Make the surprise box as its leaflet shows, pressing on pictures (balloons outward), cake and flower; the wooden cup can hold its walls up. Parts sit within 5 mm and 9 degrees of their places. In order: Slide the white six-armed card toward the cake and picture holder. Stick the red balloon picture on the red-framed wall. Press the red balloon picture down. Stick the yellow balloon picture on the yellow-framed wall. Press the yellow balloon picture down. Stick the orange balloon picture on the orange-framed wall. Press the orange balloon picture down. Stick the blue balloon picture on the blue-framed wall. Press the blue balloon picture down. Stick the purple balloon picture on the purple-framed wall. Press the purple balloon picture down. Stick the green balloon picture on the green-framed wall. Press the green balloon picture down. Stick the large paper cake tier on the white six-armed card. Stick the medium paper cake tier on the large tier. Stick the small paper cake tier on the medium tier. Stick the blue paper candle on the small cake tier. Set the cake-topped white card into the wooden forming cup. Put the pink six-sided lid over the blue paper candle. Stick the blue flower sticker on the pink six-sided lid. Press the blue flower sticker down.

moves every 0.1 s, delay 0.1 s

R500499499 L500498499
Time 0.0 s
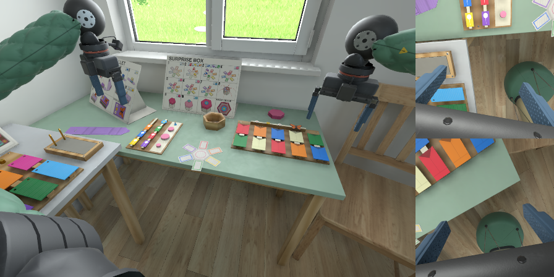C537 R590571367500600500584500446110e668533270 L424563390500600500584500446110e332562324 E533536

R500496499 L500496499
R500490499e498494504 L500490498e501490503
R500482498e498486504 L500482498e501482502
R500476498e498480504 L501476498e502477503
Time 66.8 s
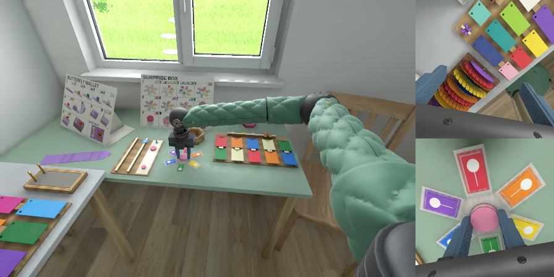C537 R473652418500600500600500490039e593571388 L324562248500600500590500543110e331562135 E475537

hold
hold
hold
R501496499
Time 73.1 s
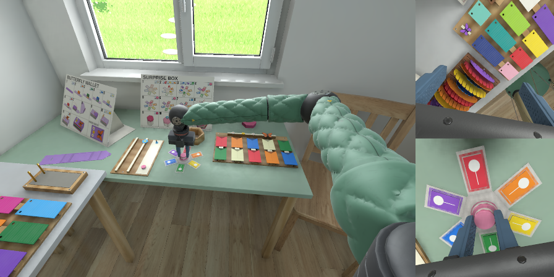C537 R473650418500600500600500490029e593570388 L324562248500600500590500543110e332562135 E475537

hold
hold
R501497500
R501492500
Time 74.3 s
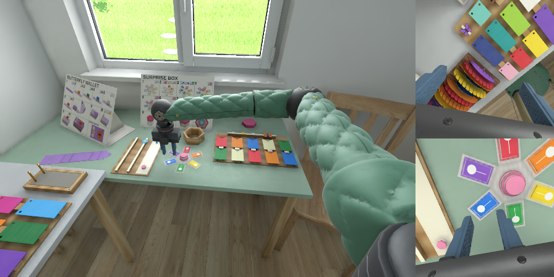C537 R456641411500600500600500490036e582568391 L324562248500600500590500543110e332562135 E475537

R456498480
R459498482
R463498484
R474498488
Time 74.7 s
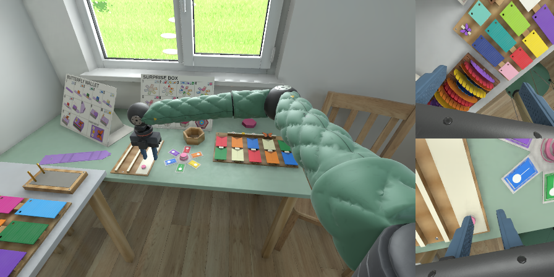C537 R437641403501600500600499490036e564568393 L324562248500600500590500543110e332562135 E475537

R484498492
R494498497
hold
R501499500
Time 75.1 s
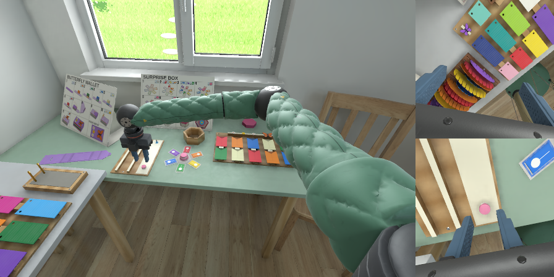C537 R431640400500600500600500490036e556569393 L324562248500600500590500543110e332562135 E475537

hold
R501500499
R501504499
R501510499
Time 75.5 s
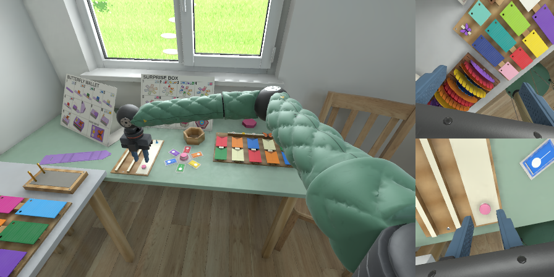C537 R431641400500600500600500490036e556569393 L324562248500600500590500543110e332562135 E475537

R501514499
R501515499
R501514499
R501511499
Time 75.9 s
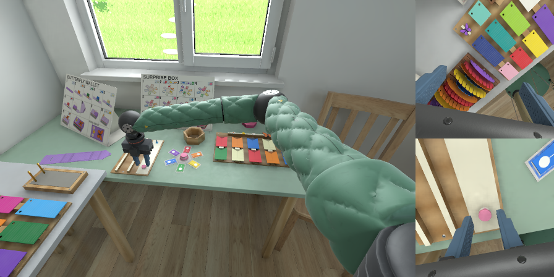C537 R431648400500600500600500490036e556572393 L324562248500600500590500543110e332562135 E475537

R501506499
R501502499
hold
R501499499500500501480
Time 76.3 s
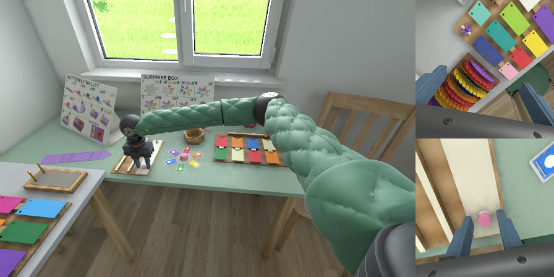C537 R431651399500600500600500490036e555574392 L324562248500600500590500543110e332562135 E475537

hold
R501498500
hold
R501495500
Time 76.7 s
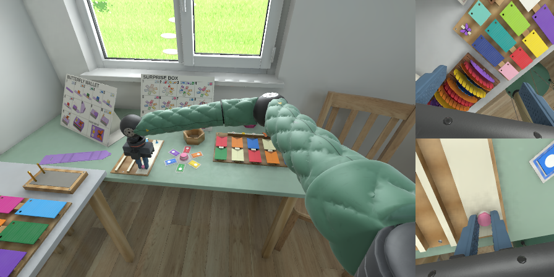C537 R431651399500600500600500490019e556574392 L324562248500600500590500543110e332562135 E475537

R501489500500500500496
R504482501
R509478502
R519481507
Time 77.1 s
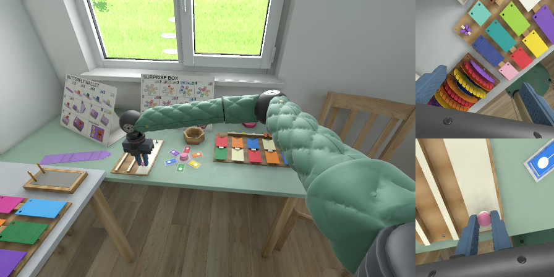C537 R432645400500600500600500490019e557572393 L324562248500600500590500543110e332562135 E475537

R531487513e524492500
R540493516e530493499
R545496518
R546498518
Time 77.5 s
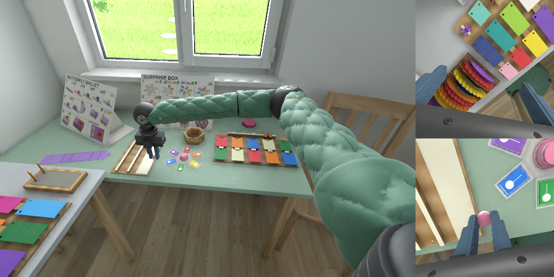C537 R445641406499600500600501490019e568568393 L324562248500600500590500543110e332562135 E475537

R546498519
R543499517
R543499517
R534499513
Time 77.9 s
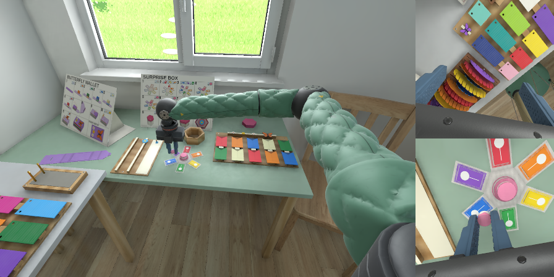C537 R464641414499600500600501490019e586567390 L324562248500600500590500543110e332562135 E475537

R523499509
R512499504
R505498502
hold
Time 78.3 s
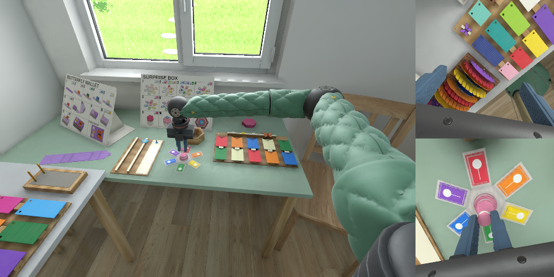C537 R473641417500600500600500490019e594567388 L324562248500600500590500543110e331562135 E475537

hold
hold
R502503499
R502508498
R501510498
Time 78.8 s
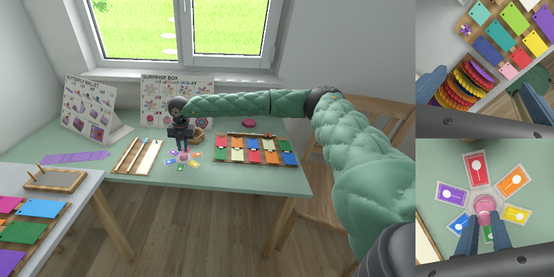C537 R473641418500600500600500490019e595567388 L324562248500600500590500543110e332562135 E475537

R501510499
R501507500e492502502
R501505500
R501504499
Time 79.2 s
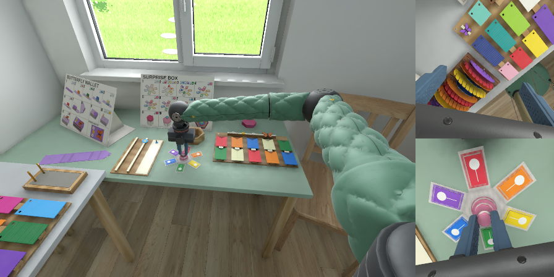C537 R473646417500600500600500490019e594568387 L324562248500600500590500543110e332562135 E475537

R501503499
R501501500
hold
hold
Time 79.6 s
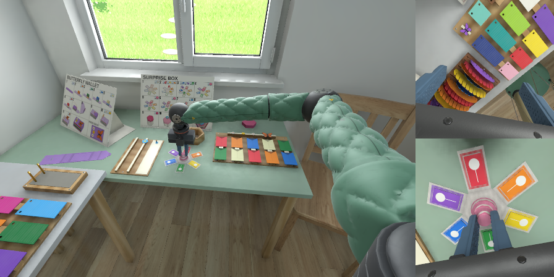C537 R473647417500600500600500490019e594569388 L324562248500600500590500543110e332562135 E475537

hold
R501500500500500500513
hold
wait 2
R501497499
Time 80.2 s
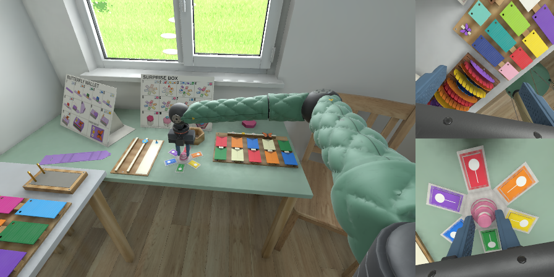C537 R473648417500600500600500490032e594569387 L324562248500600500590500543110e332562135 E475537

R501492499
R500486500500500500490
R496481503500498500500
R490480507500496500500
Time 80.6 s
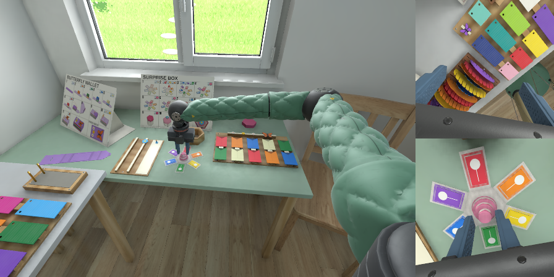C537 R472644418500600500600500491028e594568388 L324562248500600500590500543110e332562135 E475537

R480485515500492500500
R470492521500489500500
R465497526500487500500
R462498528501485500500
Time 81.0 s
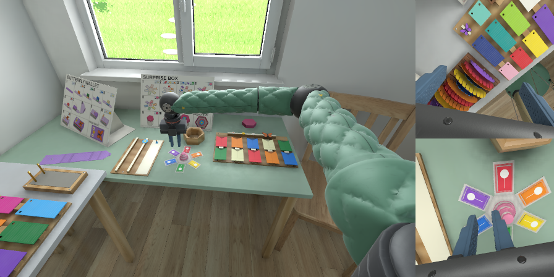C537 R462639425500600499600500504022e585566390 L324562248500600500590500543110e332562135 E475537

R461499528501485500500
R460500529501485501500
R464502527501486501500
R468503524501487500500
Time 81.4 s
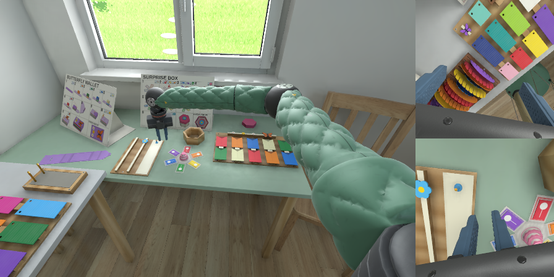C537 R445640438500600499596500527022e565567393 L324562248500600500590500543110e332562134 E475537

R477503517501490500500
R486502511501494500500
R495500505
R499498501500499501500
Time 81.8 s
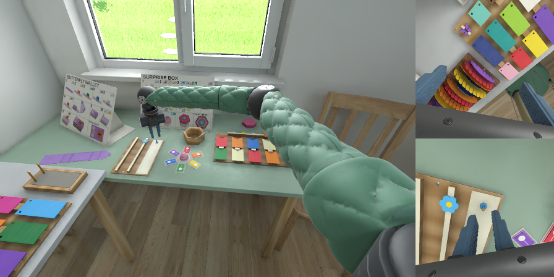C537 R435641444501600500592500539022e551568393 L324562248500600500590500543110e332562134 E475537

hold
hold
hold
R501499499
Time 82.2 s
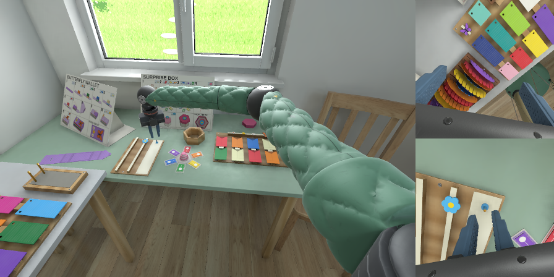C537 R435641445500600500592500539022e550568393 L324562248500600500590500543110e332562134 E475537

hold
R502499499
hold
R501499499
hold
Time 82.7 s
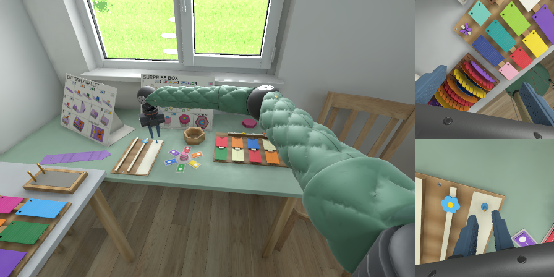C537 R435641444500600500592500539022e550568393 L324562248500600500590500543110e332562134 E475537

hold
R501504499
R502509500
R502513500e490506499
R501513500501500500500
